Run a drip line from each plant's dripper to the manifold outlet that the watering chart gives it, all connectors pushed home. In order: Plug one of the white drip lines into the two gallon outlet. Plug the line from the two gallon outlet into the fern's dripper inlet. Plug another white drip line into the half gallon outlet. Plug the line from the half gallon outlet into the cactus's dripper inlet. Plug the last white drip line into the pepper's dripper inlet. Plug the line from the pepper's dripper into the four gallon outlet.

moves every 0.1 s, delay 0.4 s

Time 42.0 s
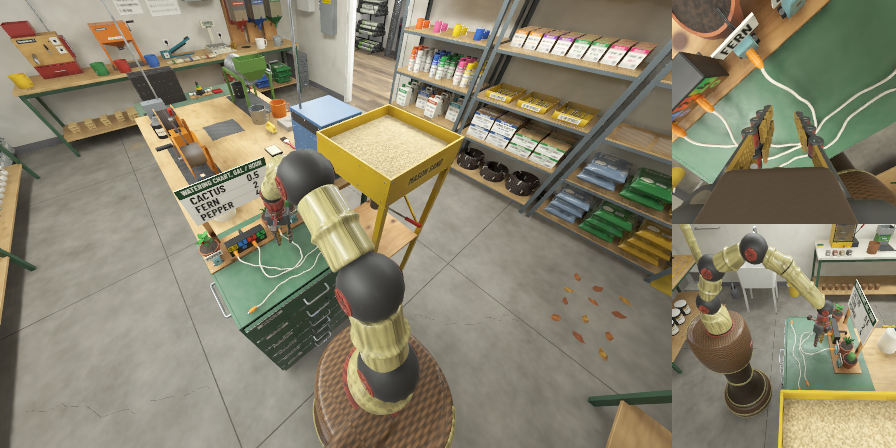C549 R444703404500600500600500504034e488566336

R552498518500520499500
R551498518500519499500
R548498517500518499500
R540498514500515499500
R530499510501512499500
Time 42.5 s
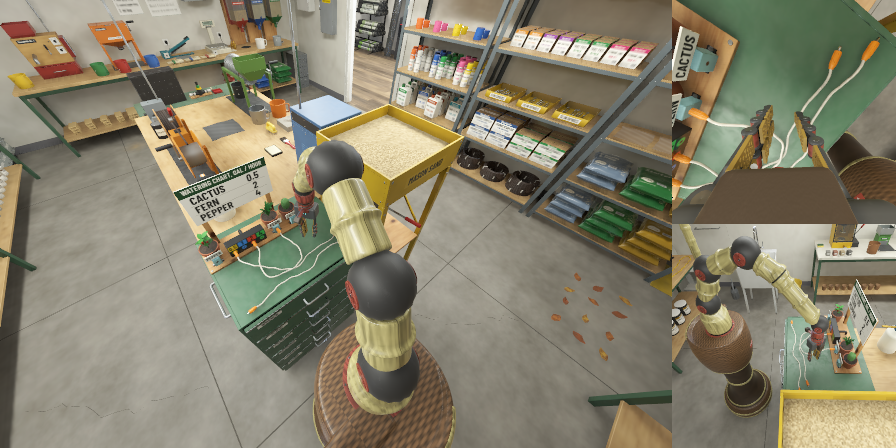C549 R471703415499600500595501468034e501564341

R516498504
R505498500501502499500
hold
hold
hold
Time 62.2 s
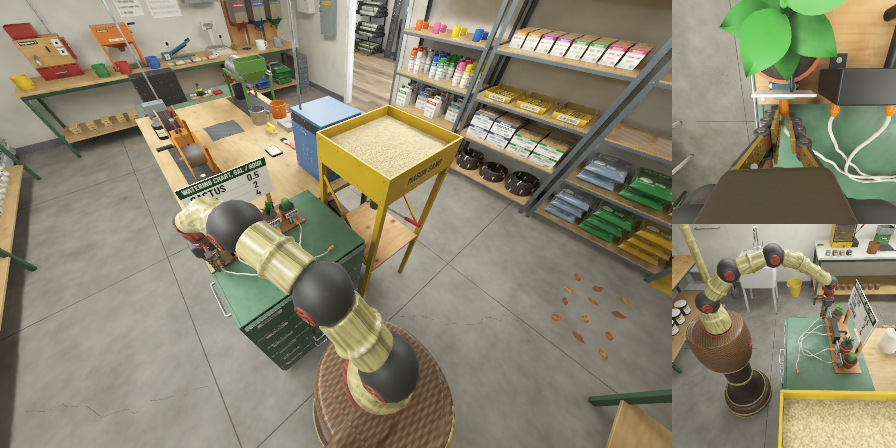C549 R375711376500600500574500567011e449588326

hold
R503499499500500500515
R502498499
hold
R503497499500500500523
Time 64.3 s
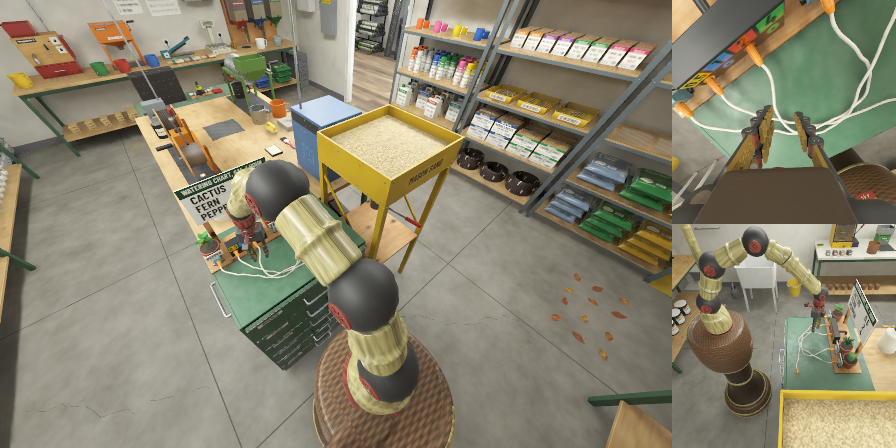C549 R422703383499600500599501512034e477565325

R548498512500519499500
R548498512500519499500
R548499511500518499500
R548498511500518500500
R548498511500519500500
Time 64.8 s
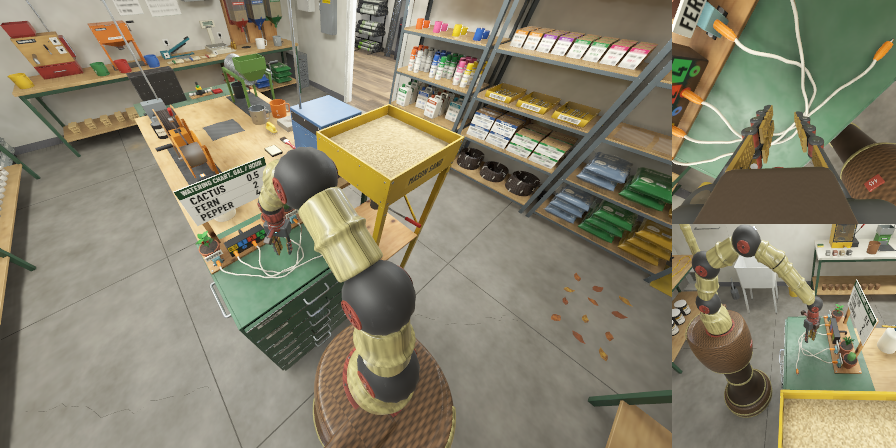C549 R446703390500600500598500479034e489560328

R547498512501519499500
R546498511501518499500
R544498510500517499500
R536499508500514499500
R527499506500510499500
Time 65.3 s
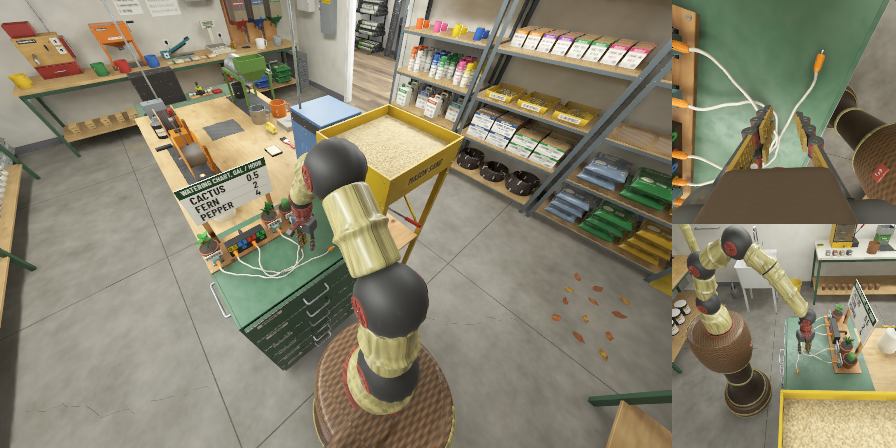C549 R470703397499600499585501447034e501558331

R514499502500505499500
R505498500
hold
R499498498
hold
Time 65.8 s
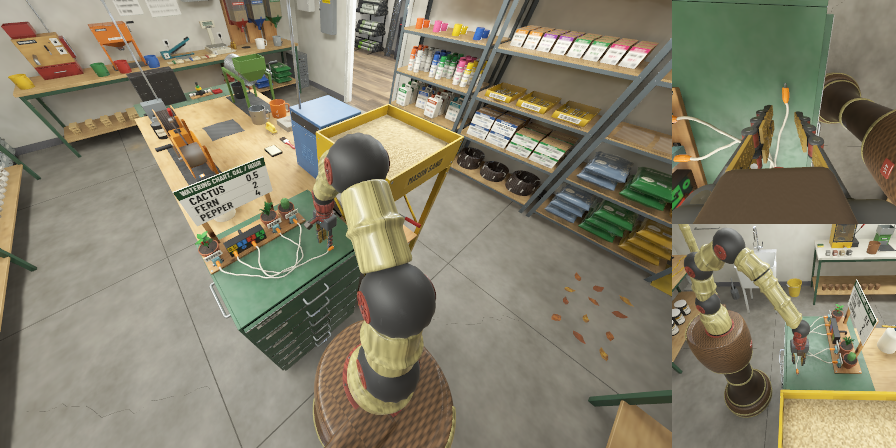C549 R489703402499600500569500427034e509557333

hold
hold
R499499498
hold
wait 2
R500508498
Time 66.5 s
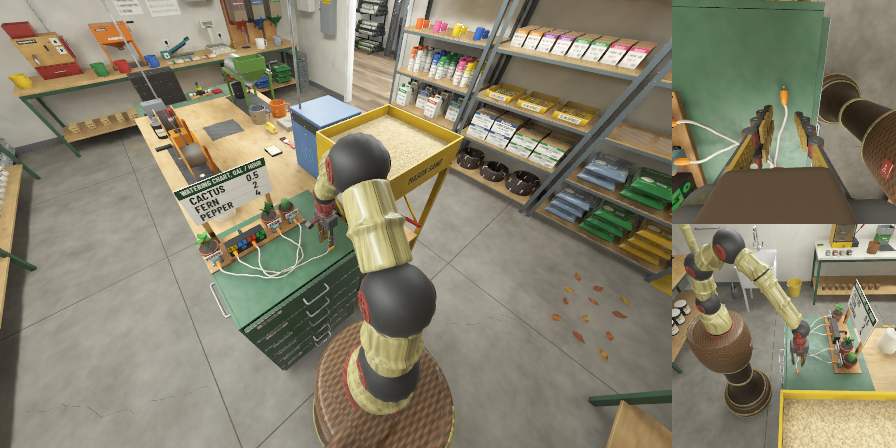C549 R489703402500600500568500427034e510557333

R501519498
R501529498
R501530500
R501526499
R501517498501499500466
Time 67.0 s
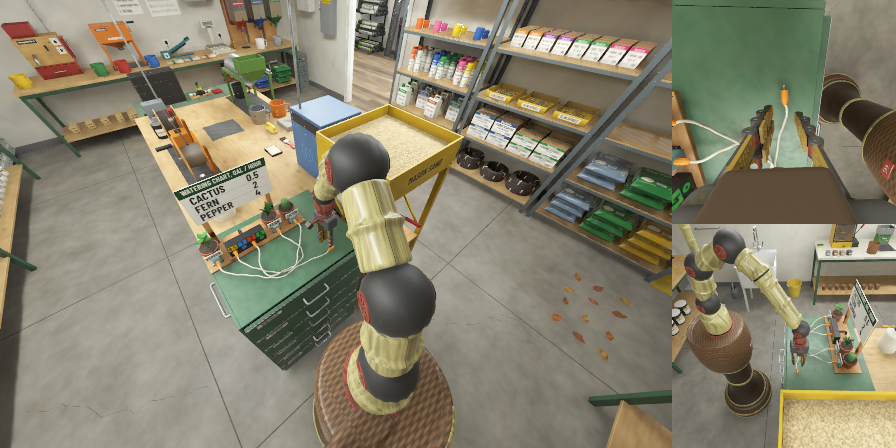C549 R489704402500600500568500427034e510558334

R501507498
R500501497501500500500
hold
hold
hold
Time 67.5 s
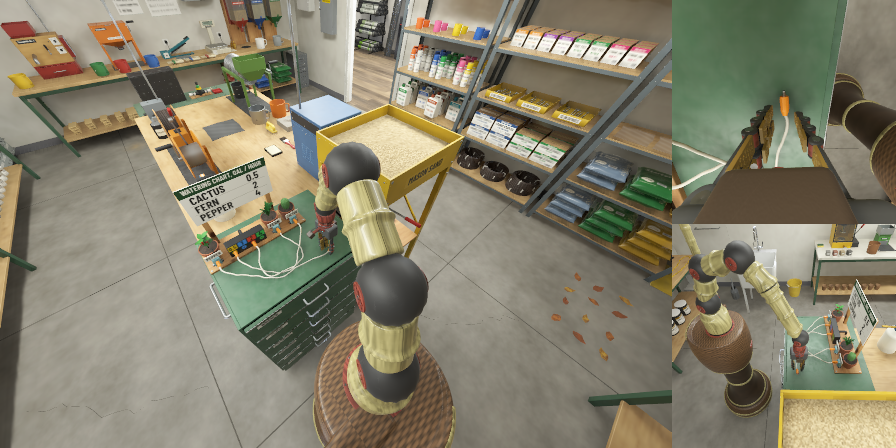C549 R489718402500600499569499427034e508566340

hold
hold
hold
R500486499
R499472499500499500500
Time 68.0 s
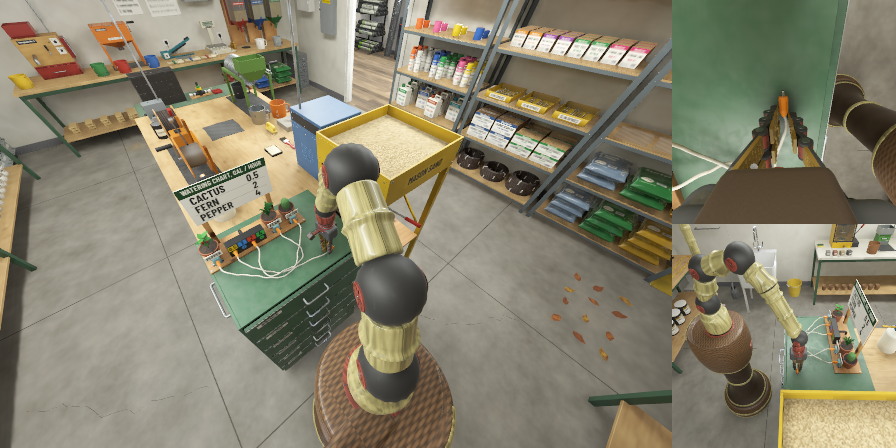C549 R489719402500600500569500427012e508566341

R494458499500496500500
R488457496499492500500
R479468498500486500500
R472485498500482500500
R469497498499480500500
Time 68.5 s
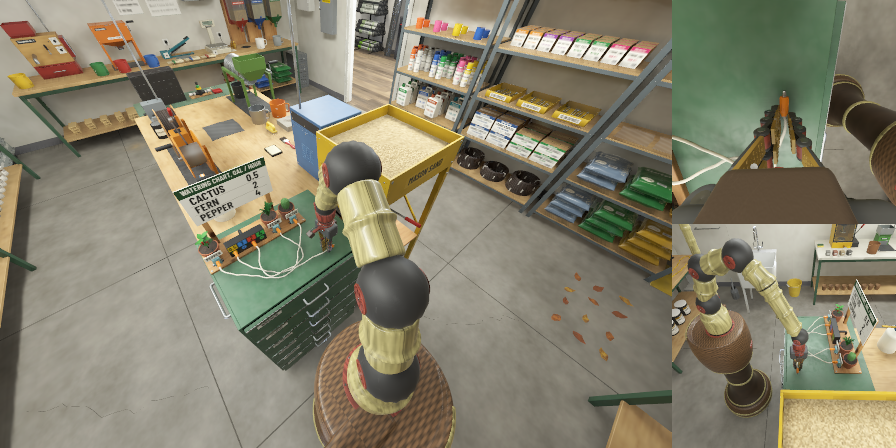C549 R489714402500600501569500428011e509563338

R469499498499480500500
R470499498500480501500
R471498497500480501500
R472498496500480501500
R471498497500480501500
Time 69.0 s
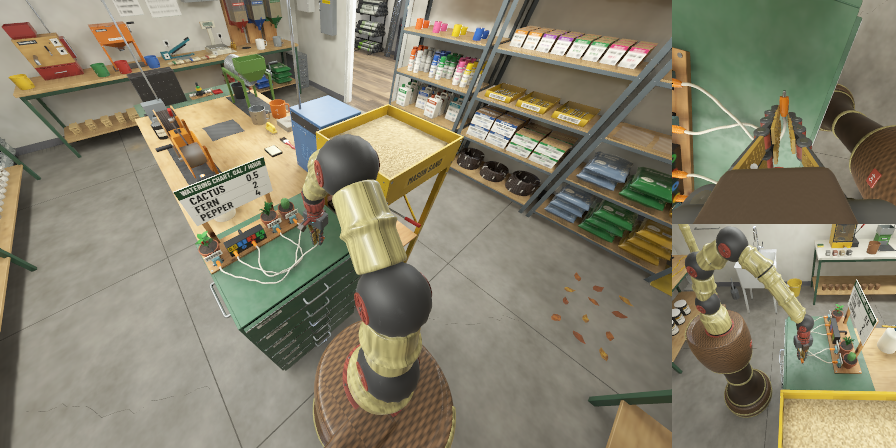C549 R478702402501600500585500448011e504558333

R470498498500480501500
R470499498500480500500
R471499498500481500500
R471498498500481501500
R471498498500480501500
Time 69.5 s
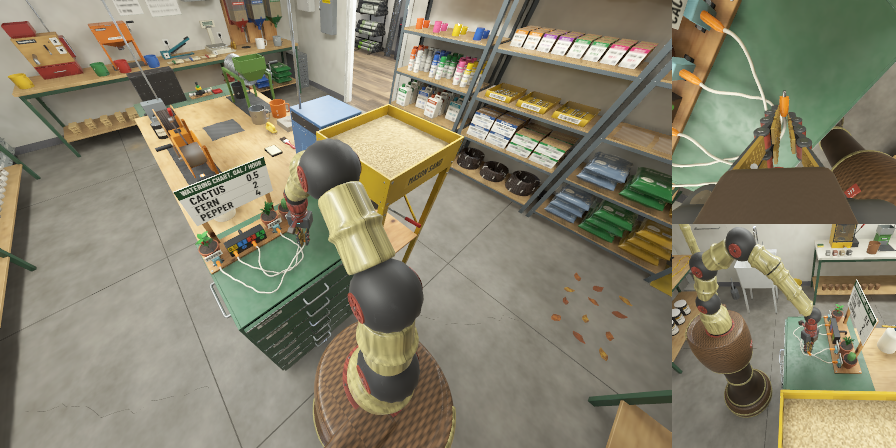C549 R462702400500600500598500482011e497560333

R471498497500480501500
R471499497500480501500
R471498498500480501500
R471498499500480501500
R472500499500481500500
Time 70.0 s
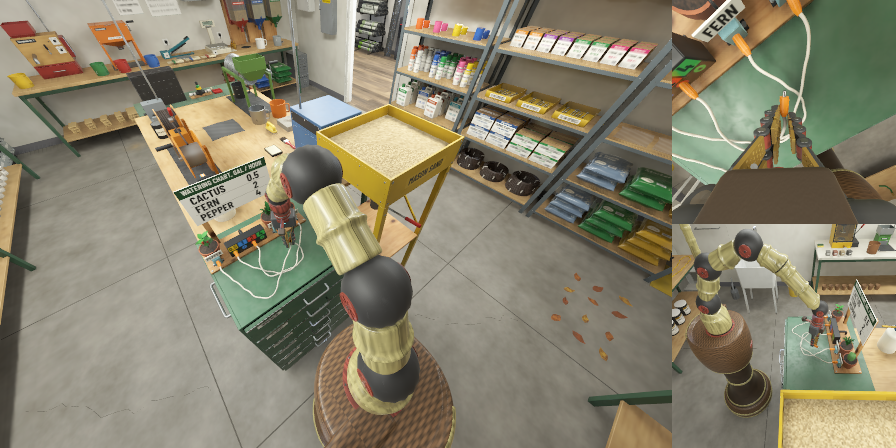C549 R447702400500600500598500518011e490563333

R472508501500482500500
R473516504500484501500
R480521507500490501500
R489520508
R497512504
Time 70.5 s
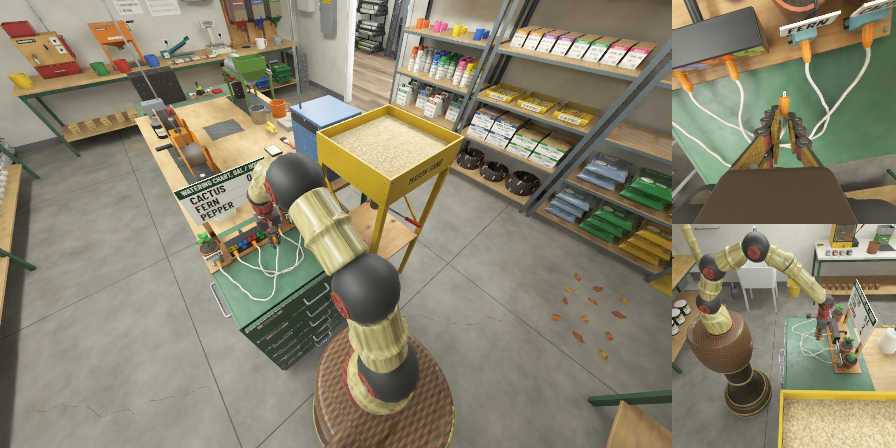C549 R431702399501600500586500551011e482567333

hold
hold
hold
R501499500
hold
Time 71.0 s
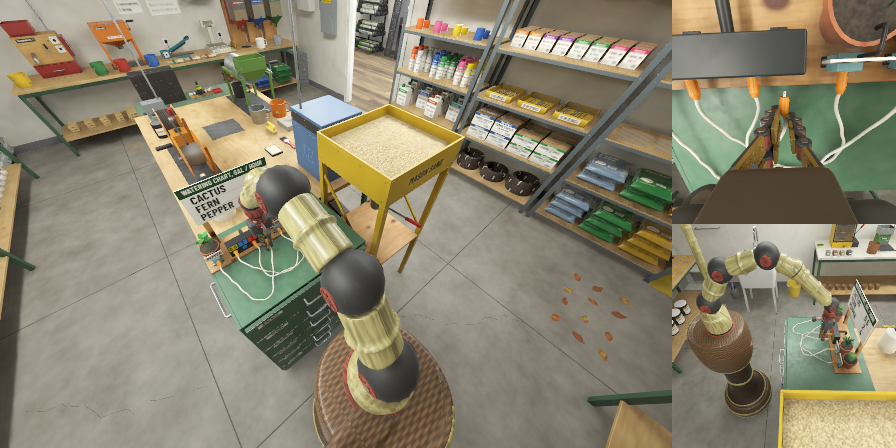C549 R422712401501600499577500564011e475576337

R501499502
R502499502
hold
hold
R501498501
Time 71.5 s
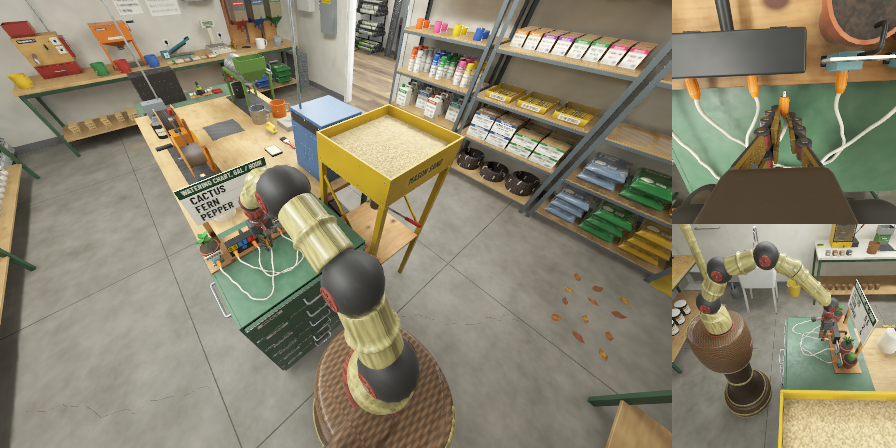C549 R422711402500600500577500564011e475576338

R498498505500497500500
R495498509500494500500
R494499510500493500500
R495498509501495500500
R497498507
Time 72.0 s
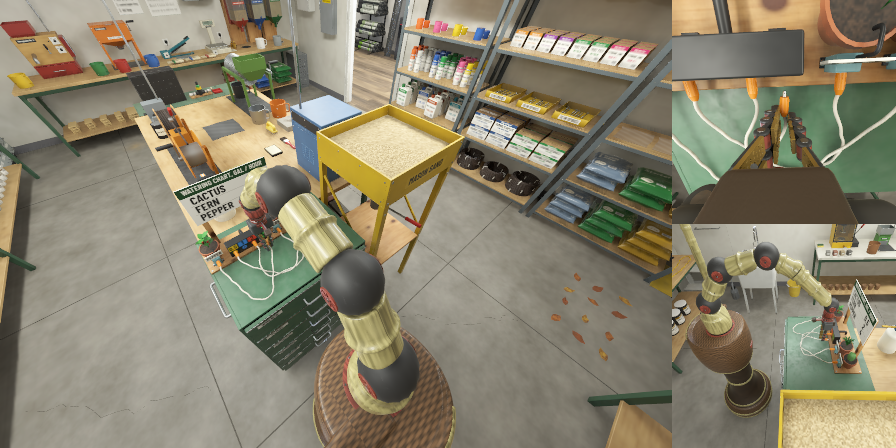C549 R422712402500600500577500564011e475577338

R498497504501499501500
R499497503
R498496505
R497496506501500501500
R495496507
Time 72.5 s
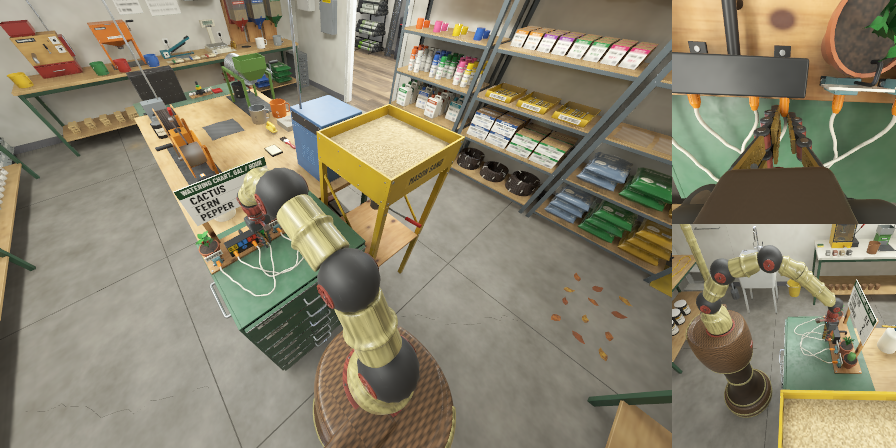C549 R419712406501600500571499570011e473580340

R495496507502500502500
R495496509
R494496510
R493495511
R493495511503501502500
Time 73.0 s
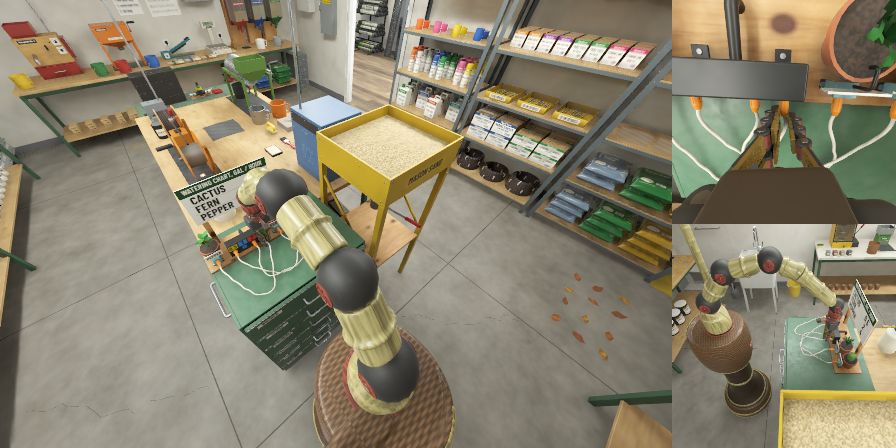C549 R417711408500600500571500571011e472581342

R493494511504501503500
hold
hold
R496496507503500502500
R499498503502500501500
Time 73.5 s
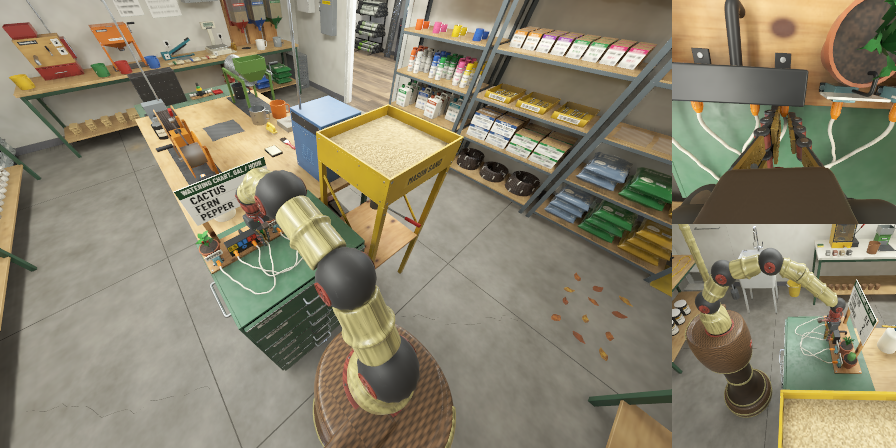C549 R416711410501600499571500571011e470583344

R501499501501500501500
R503500499500500501500
hold
R503500499500500500500
hold
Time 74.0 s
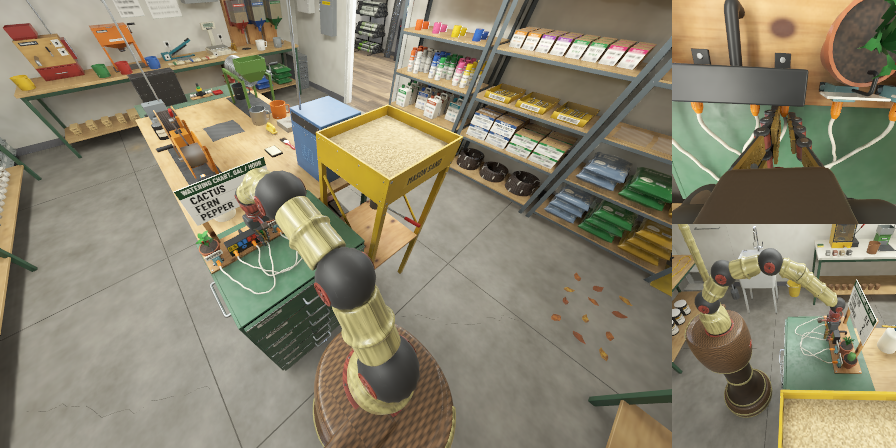C549 R416711410501600500571500570011e470583344

hold
R502499500500500500515
R501499501
hold
R502497501501500500523
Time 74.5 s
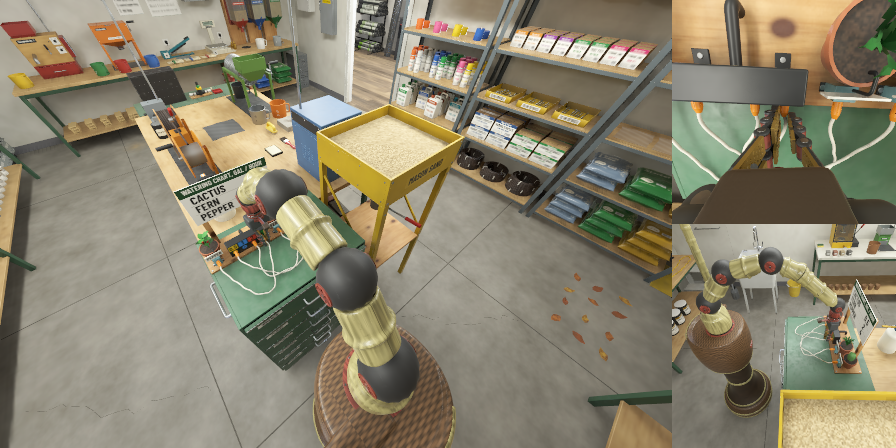C549 R417711409500600500571500571011e472582342

R504488498
R506477493
R511467487
R516463481500500500540
R521463476499500500540
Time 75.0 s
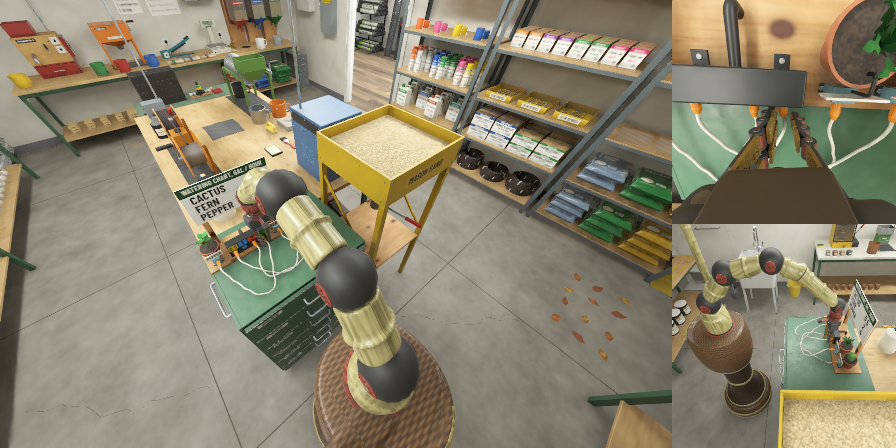C549 R417711409501600500571500571025e472582341

R524466472499500500540
R525471472499500500540
R523474474499500500540
R518481479499500499540
R513486485499500499540
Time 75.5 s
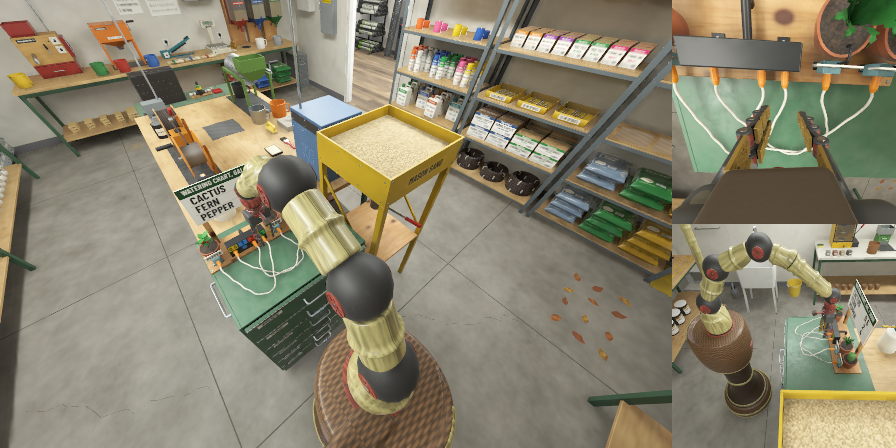C549 R424695400500600501571500571048e479568333

R507493492499501499540
R503497498499501500540
R502499500500500500535
hold
hold
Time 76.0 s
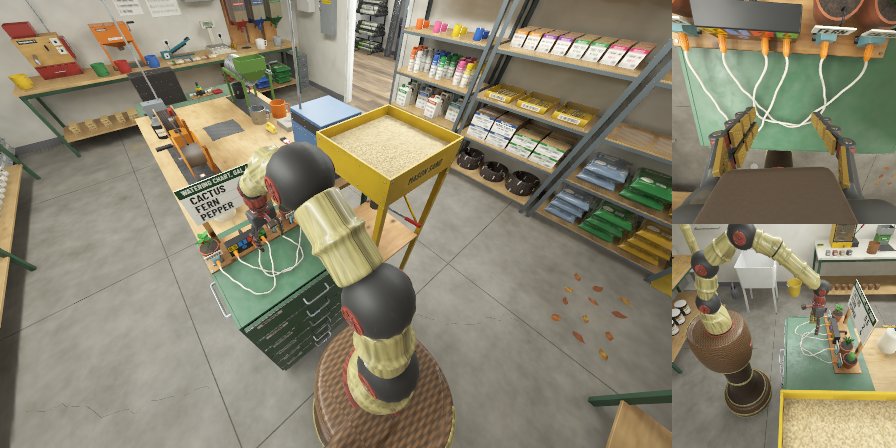C549 R433684390500600501571500571093e487555323

hold
hold
R502498499
R502497499
hold
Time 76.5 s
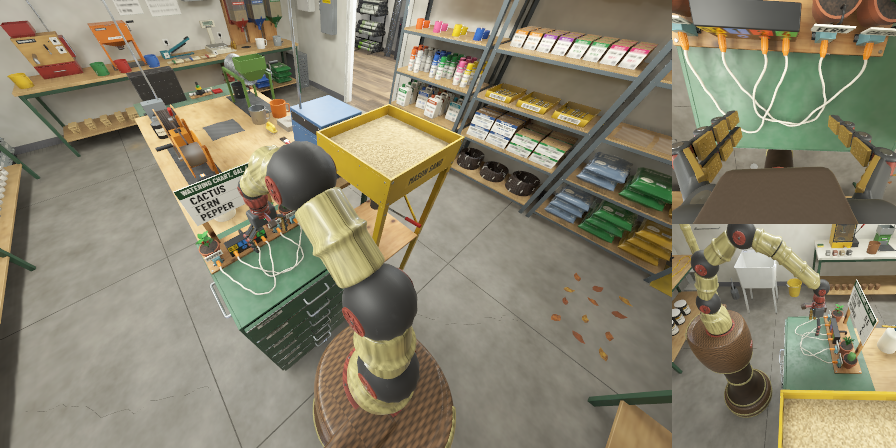C549 R433684389500600500571500571132e488555322

R502498499
hold
hold
hold
hold
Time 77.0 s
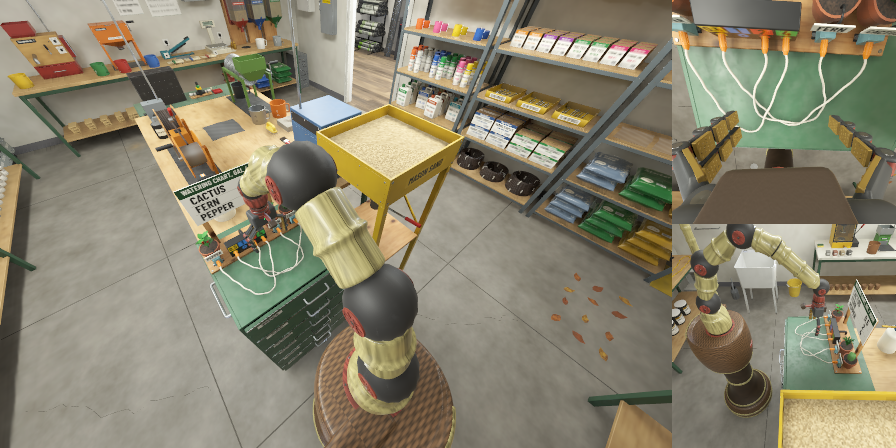C549 R433684389500600500571500571132e488554322

hold
hold
hold
hold
hold
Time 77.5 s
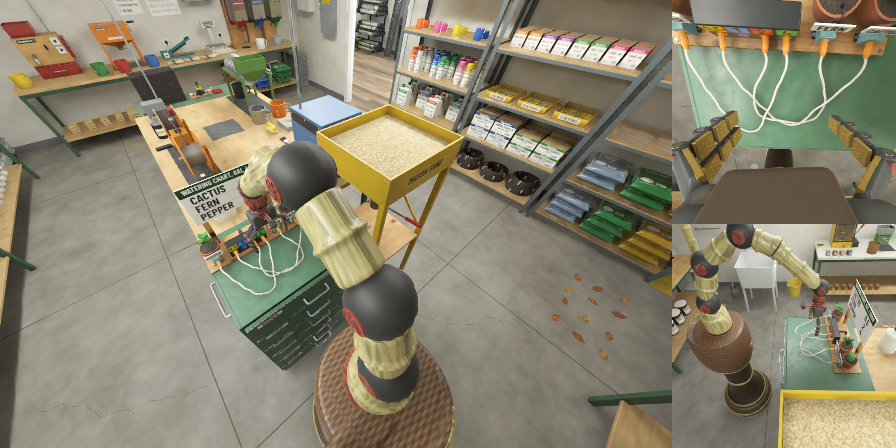C549 R433684389500600500571500571132e488554322

hold
hold
hold
hold
hold
